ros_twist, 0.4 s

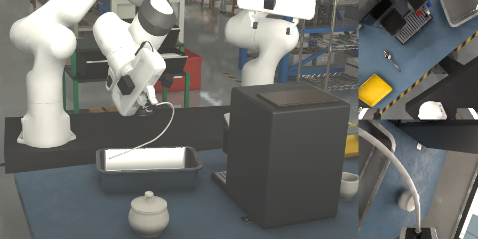R 550 -129 220, 74 29 -60, 52 32 79, 5. L 475 212 391, 2 -12 -99, -57 -82 9, 80. Camera 1919 -439 652, -91 26 -32, 26 96 3

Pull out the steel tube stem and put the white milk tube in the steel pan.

right_twist: {linear: {x: 0.011, y: -0.002, z: -0.011}, angular: {x: -0.22, y: 0.48, z: -0.43}}
right_gripper: {position: 0.000}
left_twist: {linear: {x: 0.000, y: 0.000, z: 0.000}, angular: {x: 0.00, y: 0.00, z: 0.00}}
left_gripper: {position: 0.080}
